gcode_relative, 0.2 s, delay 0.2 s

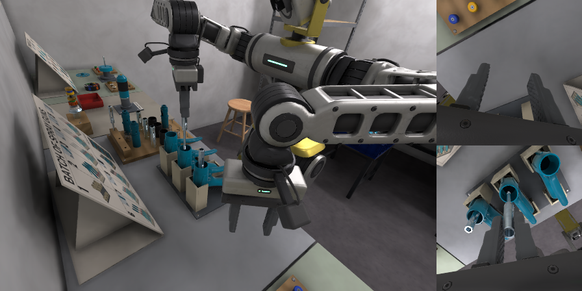R 414 -28 252, -2 0 -100, -39 -92 0, 13. L 468 290 184, 0 0 -100, 76 -65 0, 48. Base. Camera 672 426 497, -54 -63 -56, -80 60 8

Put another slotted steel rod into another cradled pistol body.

T1 G91 G1 X0.1 Y0.3 Z-19.0 A0.0 B0.0 C0.0 S7.1
